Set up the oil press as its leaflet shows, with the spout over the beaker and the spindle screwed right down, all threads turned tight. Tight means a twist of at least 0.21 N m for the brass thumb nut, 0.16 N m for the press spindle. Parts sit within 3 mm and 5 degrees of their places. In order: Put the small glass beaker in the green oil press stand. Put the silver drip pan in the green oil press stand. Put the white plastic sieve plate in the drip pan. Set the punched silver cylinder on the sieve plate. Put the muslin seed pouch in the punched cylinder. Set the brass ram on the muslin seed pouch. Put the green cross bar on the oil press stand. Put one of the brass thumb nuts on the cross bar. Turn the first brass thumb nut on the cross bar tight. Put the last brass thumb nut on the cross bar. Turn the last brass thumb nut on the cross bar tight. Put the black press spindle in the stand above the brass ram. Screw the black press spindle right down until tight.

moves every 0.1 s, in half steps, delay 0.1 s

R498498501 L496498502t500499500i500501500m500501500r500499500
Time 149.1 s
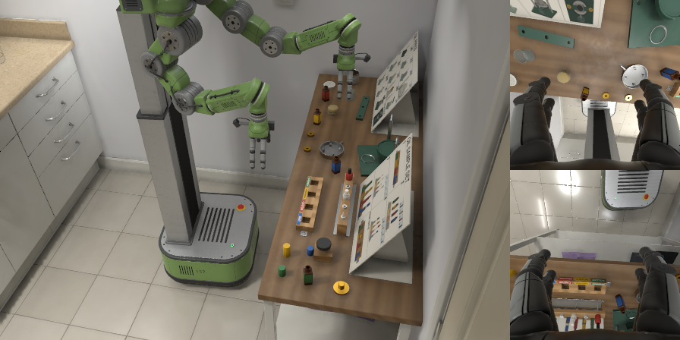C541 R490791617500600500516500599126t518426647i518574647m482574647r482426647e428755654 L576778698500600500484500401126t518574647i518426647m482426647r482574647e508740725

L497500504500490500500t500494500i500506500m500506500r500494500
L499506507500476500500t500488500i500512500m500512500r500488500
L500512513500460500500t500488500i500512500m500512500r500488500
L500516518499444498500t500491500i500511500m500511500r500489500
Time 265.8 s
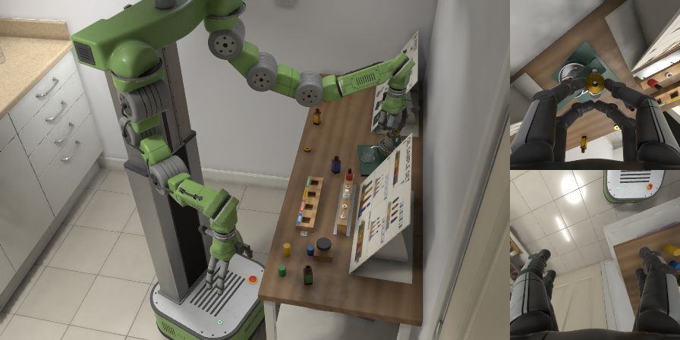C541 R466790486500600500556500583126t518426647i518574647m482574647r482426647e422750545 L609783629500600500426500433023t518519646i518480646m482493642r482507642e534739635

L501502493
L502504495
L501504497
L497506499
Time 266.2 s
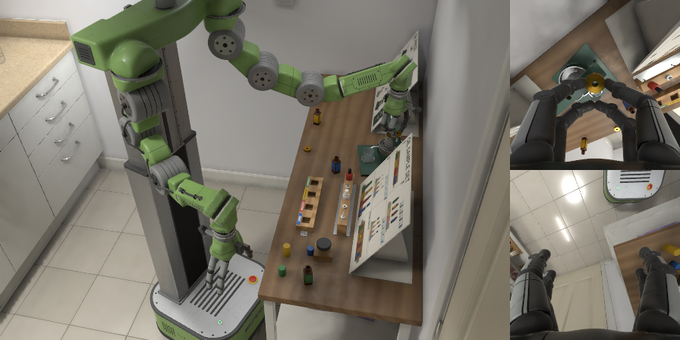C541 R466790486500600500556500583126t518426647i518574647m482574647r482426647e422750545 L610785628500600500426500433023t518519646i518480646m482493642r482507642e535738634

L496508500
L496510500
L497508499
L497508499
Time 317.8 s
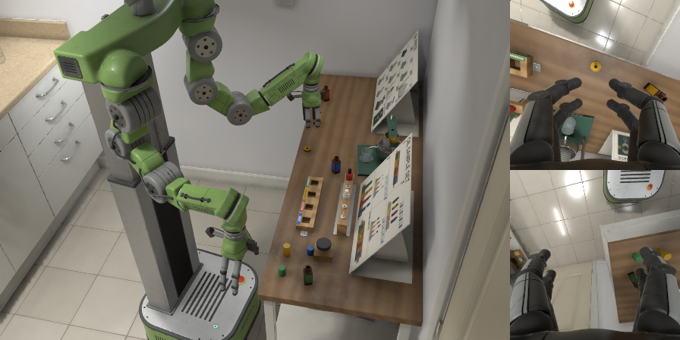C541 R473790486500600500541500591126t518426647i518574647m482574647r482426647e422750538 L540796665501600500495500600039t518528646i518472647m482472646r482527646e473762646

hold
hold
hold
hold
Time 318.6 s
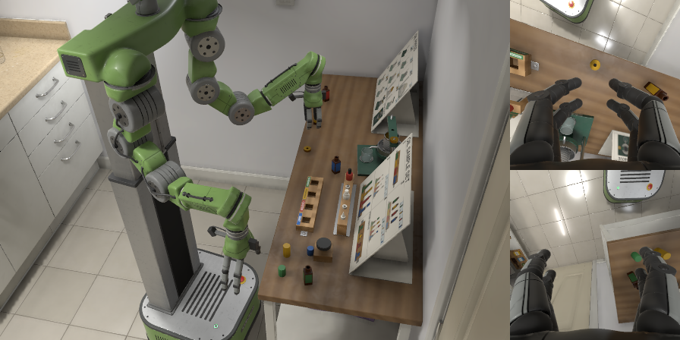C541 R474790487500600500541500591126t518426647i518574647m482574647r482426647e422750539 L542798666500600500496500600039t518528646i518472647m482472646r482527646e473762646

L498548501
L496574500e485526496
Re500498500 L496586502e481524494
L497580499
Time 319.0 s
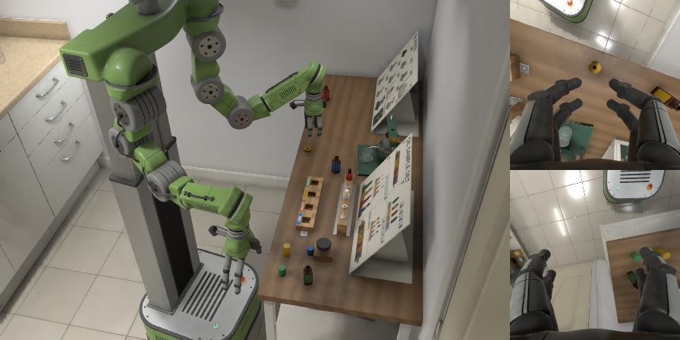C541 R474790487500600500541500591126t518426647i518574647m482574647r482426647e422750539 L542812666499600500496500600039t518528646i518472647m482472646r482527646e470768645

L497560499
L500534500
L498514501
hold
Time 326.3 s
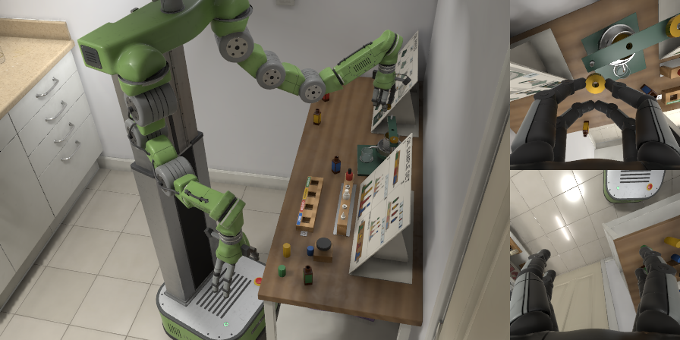C541 R472790483500600500557500582126t518426647i518574647m482574647r482426647e429750543 L609781663500600500445500417023t518520646i518481646m482493642r482507642e538746649

hold
hold
hold
L491502504
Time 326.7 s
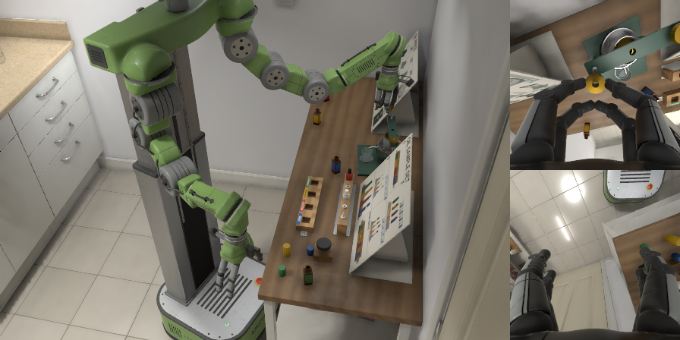C541 R472790483500600500557500582126t518426647i518574647m482574647r482426647e429750543 L609781663500600500445500417023t518520646i518481646m482493642r482507642e538746649

L492514506
L496512504
L496506502
hold
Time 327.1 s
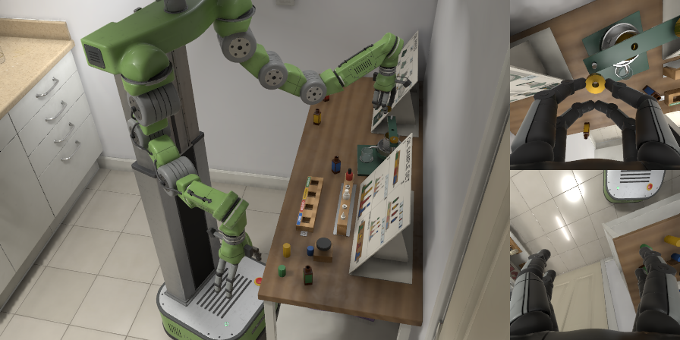C541 R472790483500600500557500582126t518426647i518574647m482574647r482426647e429750543 L608783664500600500445500417023t518520646i518481646m482493642r482507642e537747650

hold
hold
hold
hold
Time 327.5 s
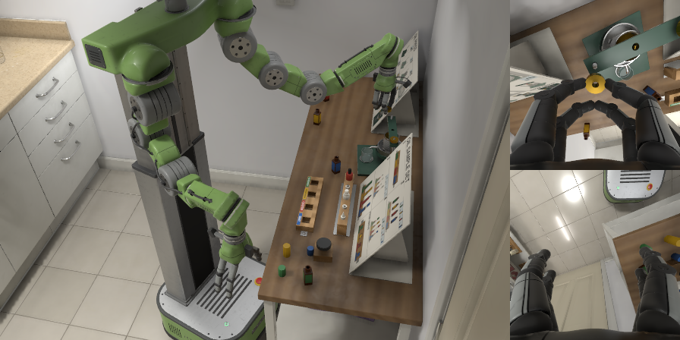C541 R472790483500600500557500582126t518426647i518574647m482574647r482426647e429750543 L608783664500600500445500417023t518520646i518481646m482493642r482507642e537747650

L501498497
L504500496500498500500
L506500495
L505500493
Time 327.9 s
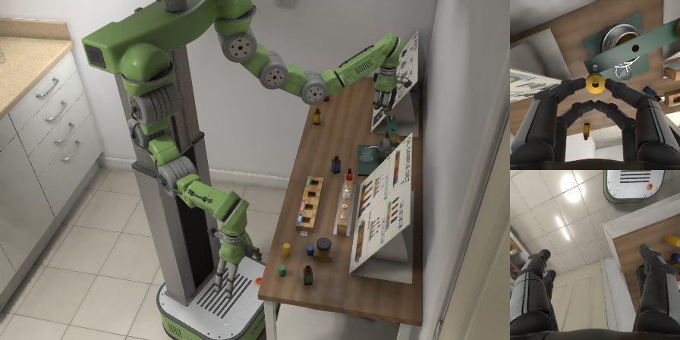C541 R472790483500600500557500582126t518426647i518574647m482574647r482426647e429750543 L609784664500600500446500416023t518520646i518481646m482493642r482507642e538747649

L506498495
L504498494
L504498494
L506498495
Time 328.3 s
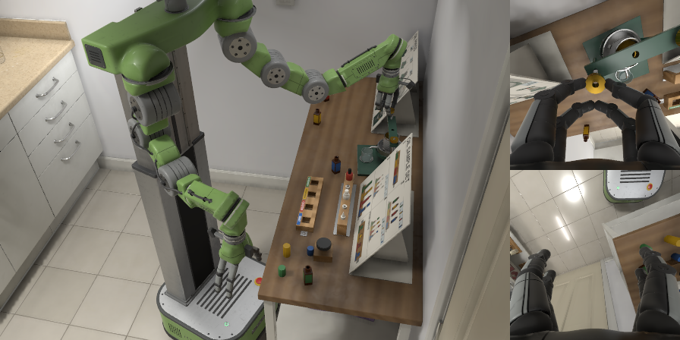C541 R472790483500600500557500582126t518426647i518574647m482574647r482426647e429750543 L611784663500600500446500416023t518520646i518481646m482493642r482507642e539746649

L503502496
L497506499
L496508500
L496508500
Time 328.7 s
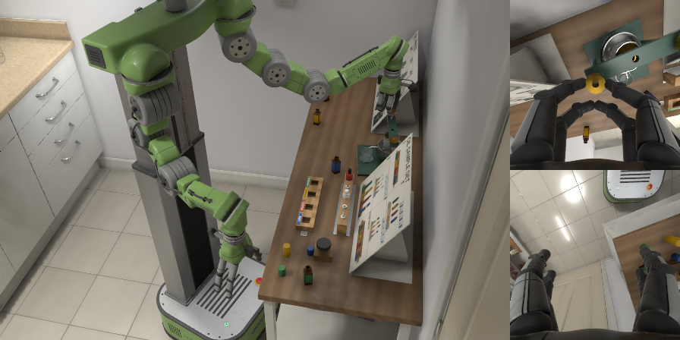C541 R472790483500600500557500582126t518426647i518574647m482574647r482426647e429750543 L612785662500600500446500416023t518520646i518481646m482493642r482507642e539746649

L497508499
L497508499
L496510500
L496508500
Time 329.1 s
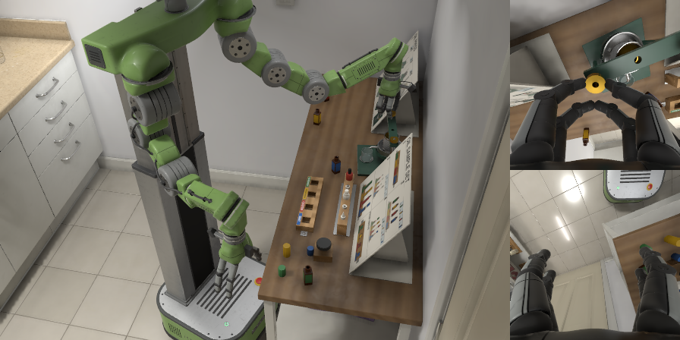C541 R472790483500600500557500582126t518426647i518574647m482574647r482426647e429750543 L612788662500600500446500416023t518520646i518481646m482493642r482507642e539747649

L496504500
hold
hold
L496496502500512500500
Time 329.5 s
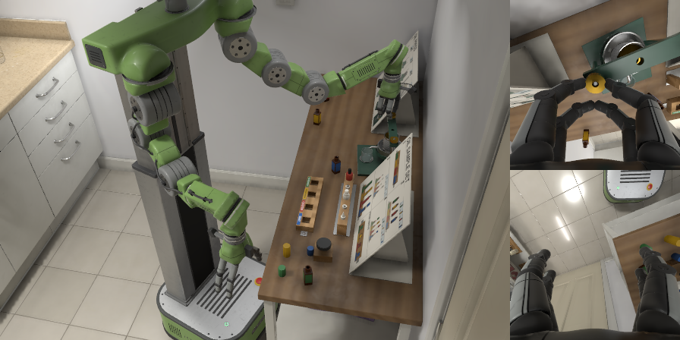C541 R472790483500600500557500582126t518426647i518574647m482574647r482426647e429750543 L612789662500600500446500416023t518519646i518481646m482493642r482507642e539747649

L499496503502526499500
L501496506502548499500
L504496507500572500500
L508496507500592500500
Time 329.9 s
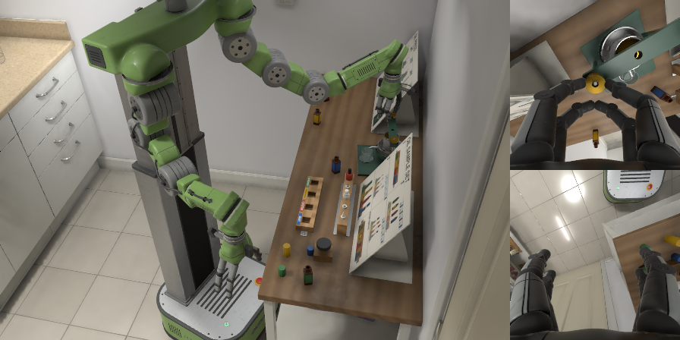C541 R472790483500600500557500582126t518426647i518574647m482574647r482426647e429750543 L613789663500600500420500439023t519519646i518480646m482493642r482507642e539746649

L510496506500604500500
L511496504500610500500
R497500499 L511496499500612500500
L511496495499614498500
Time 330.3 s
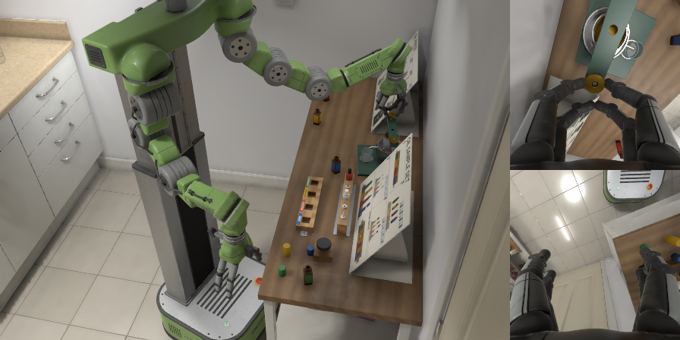C541 R472790483500600500557500582126t518426647i518574647m482574647r482426647e429750543 L616789664500600500401500514023t518518646i518480646m482493642r482507642e542742650

L510496493501614497500
L508496489502612499500
L504496487500612500500
L502496486500612500500
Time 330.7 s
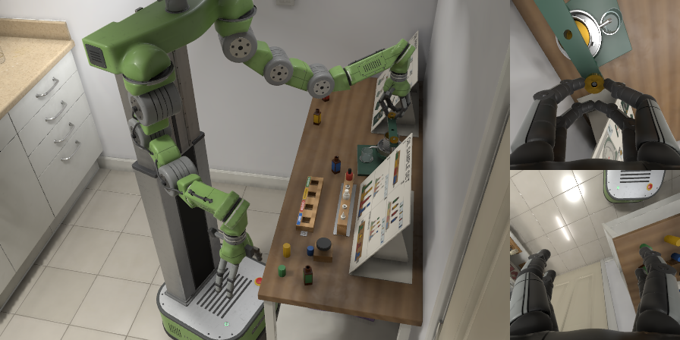C541 R472790483500600500557500582126t518426647i518574647m482574647r482426647e429750543 L619789662500600500443500582023t518518646i518479647m482493642r482507642e544739649

L498496483500614500500
L494496483500612500500
L491496482500612500500
L488496484500612500500
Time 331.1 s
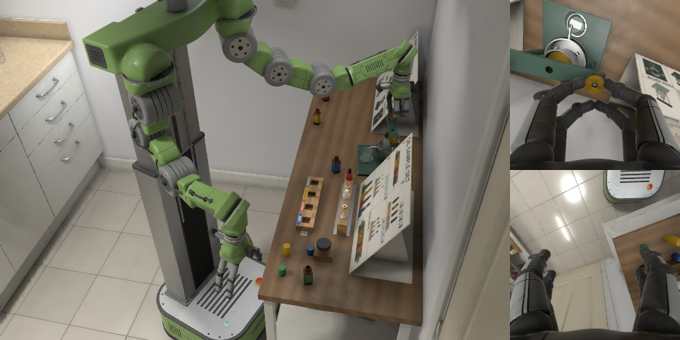C541 R472790483500600500557500582126t518426647i518574647m482574647r482426647e429750543 L620789659500600500512500599023t518518646i518480646m482493642r482507642e544739647

L484498486502614499500
L481498489502612499500
L480496492500612500500e491510496
L478498495501612502500e492510497
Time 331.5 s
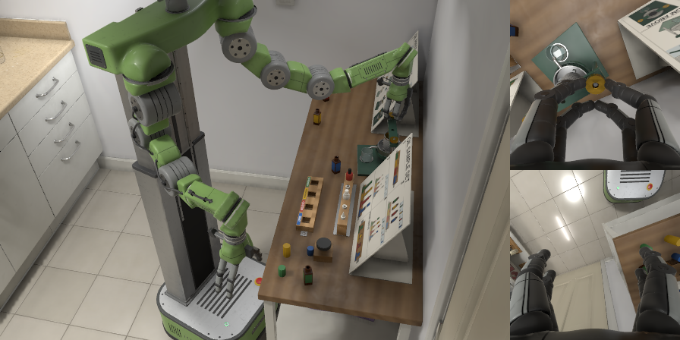C541 R472790483500600500557500582126t518426647i518574647m482574647r482426647e429750543 L618789656501600500587500549023t518520646i518481646m482493642r482507642e542741646

L479498499501612502500e489510496
L479496502500612500500t500487495i500515494e490508498
Re503502496 L479496506500612500500e487504500
L480498510502610499500
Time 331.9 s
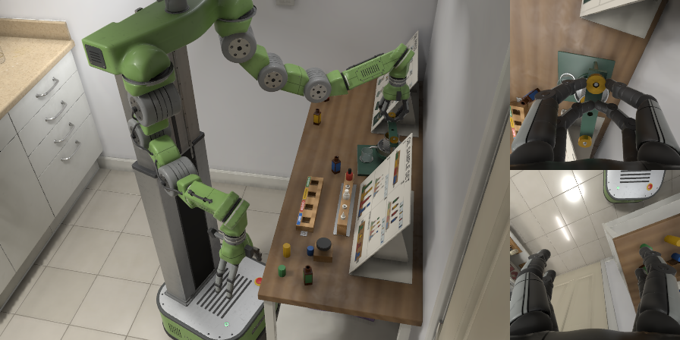C541 R472790483500600500557500582126t518426647i518574647m482574647r482426647e429750543 L614789655500600499595500469023t518521646i518482646m482493642r482507642e539743646

L481498512502610499500
L485496514500612500500
L487496515501612502500
L490496516502612499500
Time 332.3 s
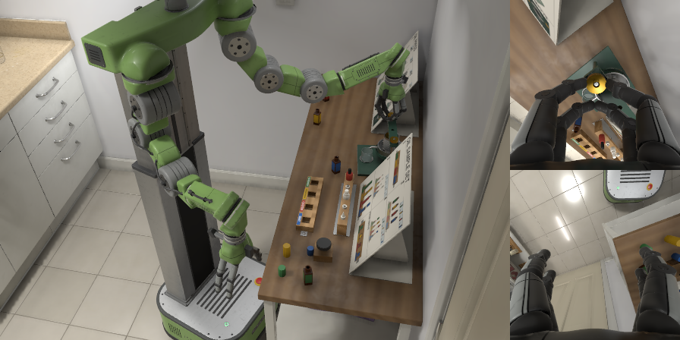C541 R472790483500600500557500582126t518426647i518574647m482574647r482426647e429750543 L612789657500600499551499414023t518521646i518482646m482493642r482507642e537742646

L493496517502608499500
L496496513500588500500
L496496511500562500500
L496496506500532500500
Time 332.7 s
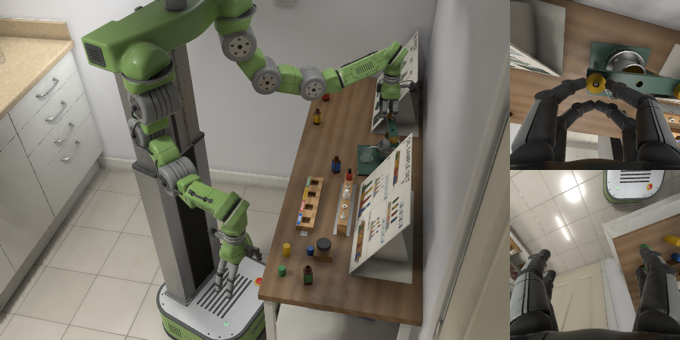C541 R472790483500600500557500582126t518426647i518574647m482574647r482426647e429750543 L611789661500600499478500403023t518520646i518481646m482493642r482507642e536740648

L495496503502512499500
hold
hold
L496496500
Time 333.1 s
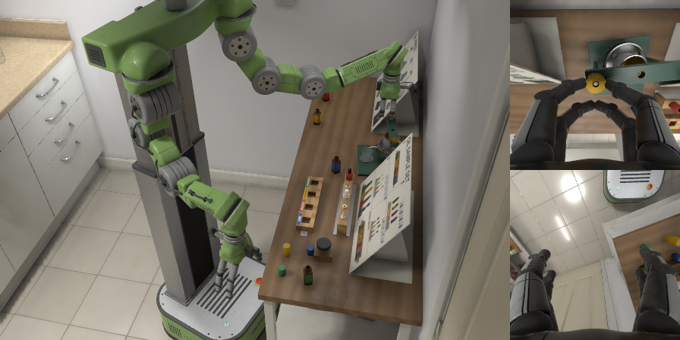C541 R472790483500600500557500582126t518426647i518574647m482574647r482426647e429750543 L612789661500600500472500404023t518520646i518481646m482493642r482507642e536740647

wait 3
L496496500500498500500t500489496i499513495m500502499
L496496500500490500500t500495499i500506499m500501500r500499500
L494496496500466500500t500501500i500499500m500499500r500501500
L494496492500442500500t500501500m500499500
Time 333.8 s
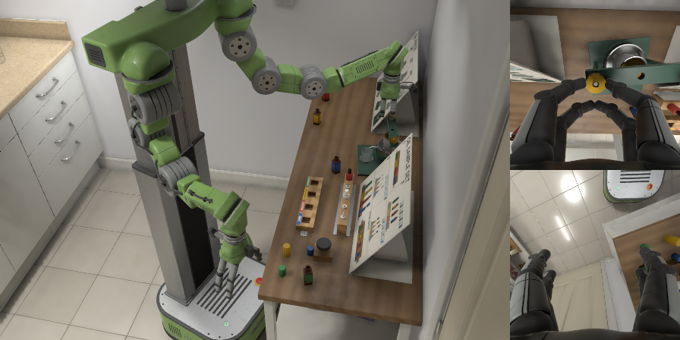C541 R472790483500600500557500582126t518426647i518574647m482574647r482426647e429750543 L611789660500600500483500401024t518521647i518481647m482493642r482507642e536740647

L496498488500416500500t500502500i500498500m500498500r500502500
L502498486500398500500t500502500i500498500m500497500r500503500
L506498486500390500500t500503499i500496499m500496500r500504500
L506498486500388500500t500502499i500497500
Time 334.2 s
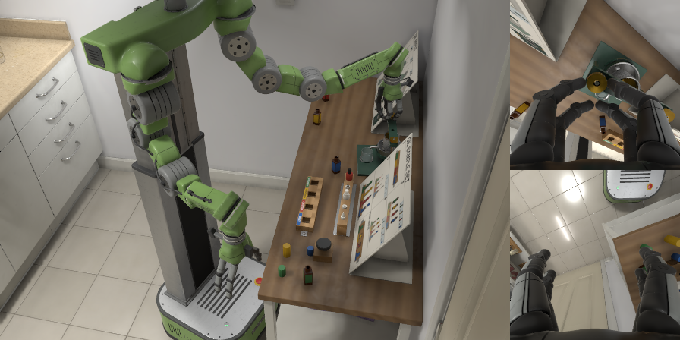C541 R472790483500600500557500582126t518426647i518574647m482574647r482426647e429750543 L612789658500600500551500414030t518524647i518478646m482490642r482510642e537742646

L507498487499388498500m500497501r500504501
L509496491499388498500t500500501m500491503r500509503
L513496494500388500500i500499500m500489503r500511503
L513496496500388500500m500490503r500510503
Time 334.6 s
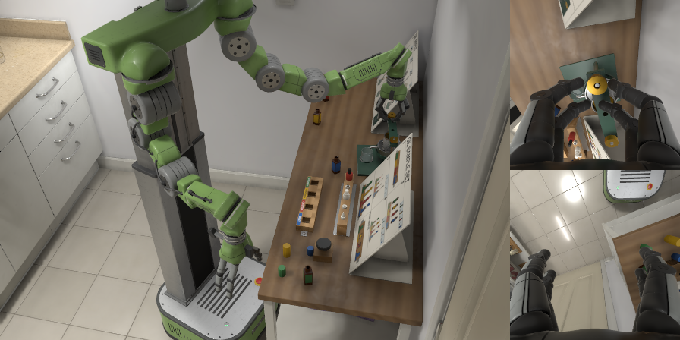C541 R472790483500600500557500582126t518426647i518574647m482574647r482426647e429750543 L615789656500600500600500490034t518525647i518476646m482481645r482519645e540742646

L513498498500388500500i500499500m500493502r500507502
L513498503500388500500
L513498507500388500500
L512496510500390500500
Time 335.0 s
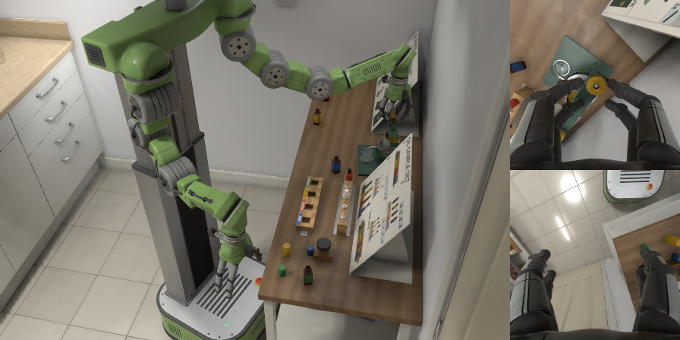C541 R472790483500600500557500582126t518426647i518574647m482574647r482426647e429750543 L618789656500600500574500567034t518525647i518475646m482476646r482524646e543740646

L508496512499388498500m500499500r500501500
L504496513501388497500
L501498515500388500500
L499496516500388500500
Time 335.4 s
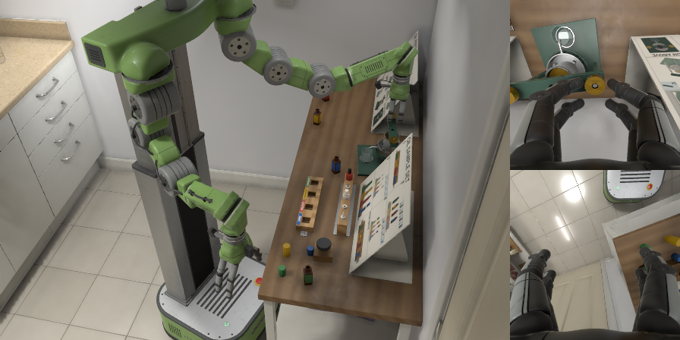C541 R472790483500600500557500582126t518426647i518574647m482574647r482426647e429750543 L620789659500600500511500599034t518525647i518475646m482475646r482525646e544738647

L495498516500388500500
L490498516500390500500
L487498515500388500500
L486496512500388500500
